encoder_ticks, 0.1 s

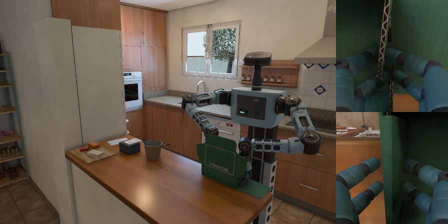R joints 89 30 -117 105 81 -63 -13, 407 -92 970, 0 0 -100, -1 100 0, 27, tips 19 -22 130, 19 21 129, -19 21 129, -19 -20 130. L joints 53 40 -79 106 60 -85 -25, 410 126 956, 0 -1 -100, 0 100 -1, 0, tips 18 -3 122, 19 -17 129, -19 -8 128, -19 7 128. Torso joints 862. Base. Camera 1491 661 1627, -67 -70 -23, -72 69 -1
3057,2387,713,3243,2968,1327,1900,27,19,-22,130,19,21,129,-19,21,129,-19,-20,130,2655,2498,1150,3253,2726,1083,1762,0,18,-3,122,19,-17,129,-19,-8,128,-19,7,128,862,0,0,2048

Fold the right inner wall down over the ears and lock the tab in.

3056,2387,713,3242,2969,1327,1899,41,18,-25,131,19,33,131,-19,33,131,-19,-25,130,2654,2496,1148,3249,2724,1084,1761,0,19,-8,119,19,-8,126,-19,-4,127,-19,3,126,862,0,0,2048
